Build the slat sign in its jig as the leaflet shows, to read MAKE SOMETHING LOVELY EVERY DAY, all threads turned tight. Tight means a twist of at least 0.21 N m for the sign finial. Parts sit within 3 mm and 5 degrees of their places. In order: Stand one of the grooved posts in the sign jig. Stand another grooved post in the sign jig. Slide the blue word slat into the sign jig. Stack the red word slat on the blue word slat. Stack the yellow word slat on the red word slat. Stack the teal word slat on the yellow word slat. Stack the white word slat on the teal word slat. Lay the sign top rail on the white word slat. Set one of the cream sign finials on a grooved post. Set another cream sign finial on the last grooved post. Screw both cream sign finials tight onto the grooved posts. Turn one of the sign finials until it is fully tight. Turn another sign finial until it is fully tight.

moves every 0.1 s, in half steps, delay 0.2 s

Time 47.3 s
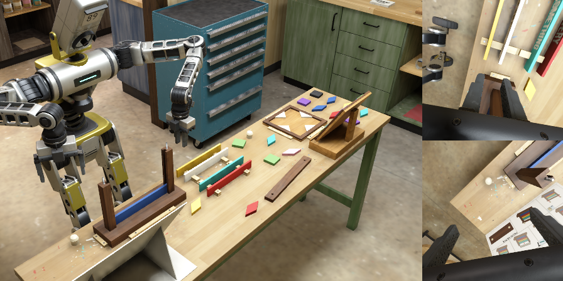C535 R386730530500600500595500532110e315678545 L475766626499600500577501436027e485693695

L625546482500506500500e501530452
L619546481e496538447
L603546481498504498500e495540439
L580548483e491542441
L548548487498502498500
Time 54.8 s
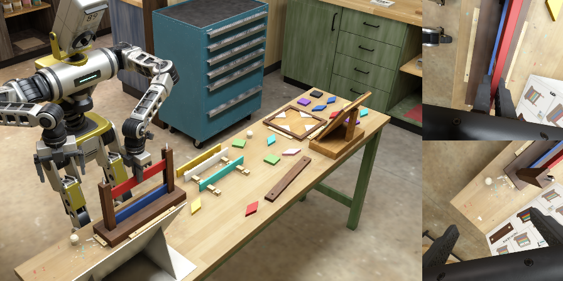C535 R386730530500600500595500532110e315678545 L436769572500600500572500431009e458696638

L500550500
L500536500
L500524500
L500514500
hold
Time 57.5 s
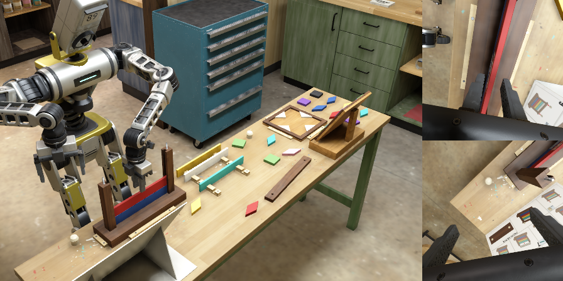C535 R386730530500600500595500532110e315678545 L436774572500600500572500431027e458701638

L503416561
L507458599
L510496622
L509520630e558488595
L515534631e551496598
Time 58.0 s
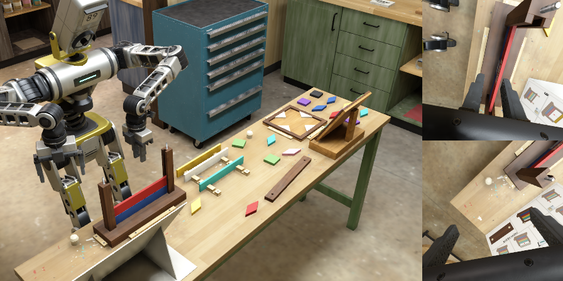C535 R386730530500600500595500532110e315678545 L437752588500600499572499431027e467684649

L526536630e545506604
L540540625e539514613
L553544617e531522618
L568550606e522530623
L582552596e510532622
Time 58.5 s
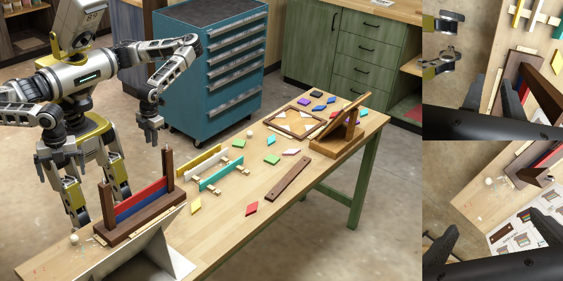C535 R386730530500600500595500532110e315678545 L445761622500600499572499431027e481684677

L593552581
L603552568
L608552557
L605552548
L590552536
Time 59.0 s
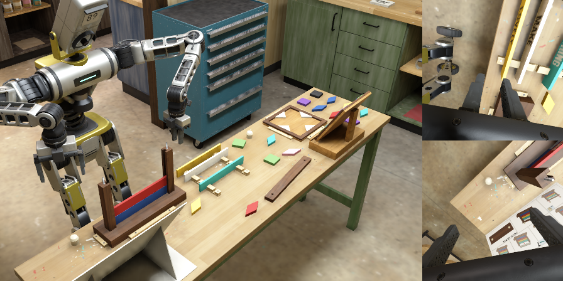C535 R386730530500600500595500532110e315678545 L470774644499600500572500431027e483692708

L571554526
L543552515
L519544506
L506526501
hold
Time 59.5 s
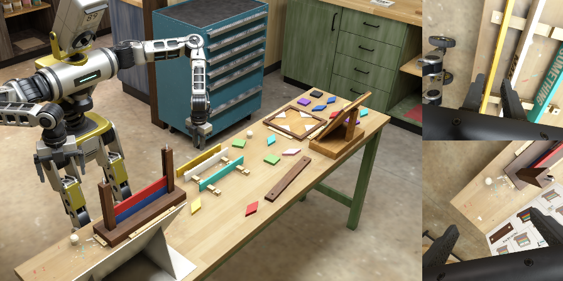C535 R386730530500600500595500532110e315678545 L488789651499600500572501431027e482699715

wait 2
L500500500
L500504500
L500520500
L500540500
L500548500
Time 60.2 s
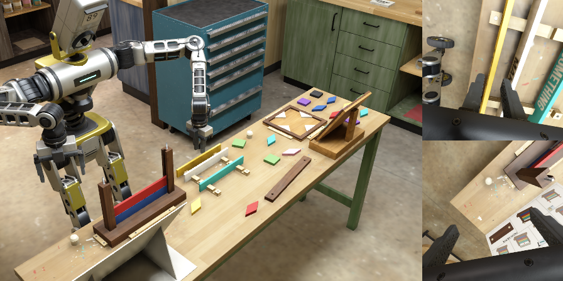C535 R386730530500600500595500532110e315678545 L489791651500600500572500431027e483701714

L498548500
L500540500
L500530500
L498516500
hold
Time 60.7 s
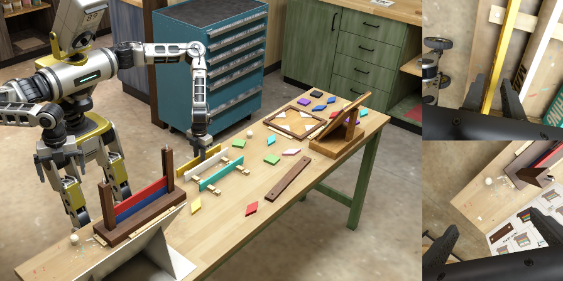C535 R386730530500600500595500532110e315678545 L489802651500600500572500431027e483706710

hold
L502500500500500500474
L502500500
L500500500
hold
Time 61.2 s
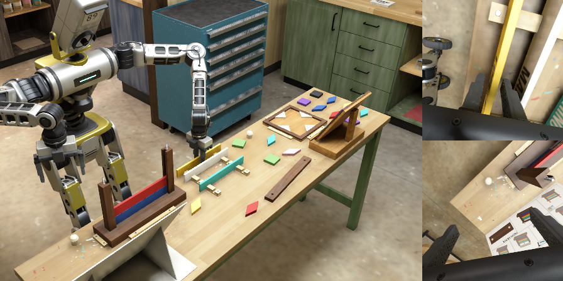C535 R386730530500600500595500532110e315678545 L489804651500600500572500431022e483707709

hold
hold
L500474500
L500446500
L500424500
L498412498
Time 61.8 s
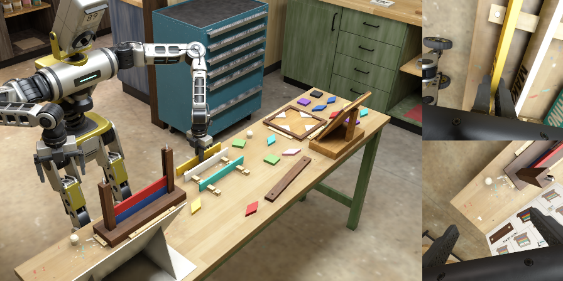C535 R386730530500600500595500532110e315678545 L489801651500600500572500431009e483706710

L489416489
L474426479
L456432463e504472480
L442430447e508466461
L431426434e511464443
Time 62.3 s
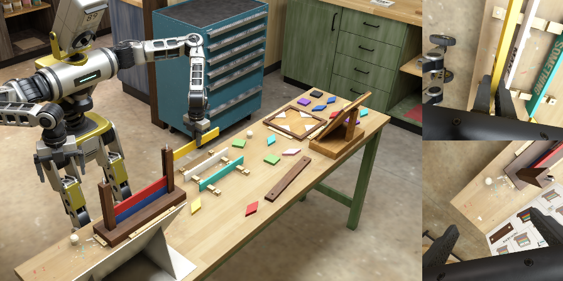C535 R386730530500600500595500532110e315678545 L485779648500600500572500431009e482699716

L424420427e508460428
L420418424
L420420423
L422422421
L425422417e483452405
